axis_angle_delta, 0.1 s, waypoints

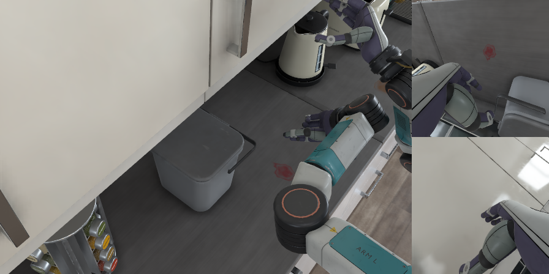R 530 -183 583, 87 47 13, 39 -84 38, 93, tips 15 -10 122, 21 103 119, 4 105 123, -13 105 119, -28 101 98. L 525 -151 229, 81 44 -37, 1 63 78, 26, tips 15 -17 122, 16 -79 123, 6 -36 87, -9 -31 78, -19 -32 71. Camera 235 569 1123, 40 -50 -77, -77 -63 1

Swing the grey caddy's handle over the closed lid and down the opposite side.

done
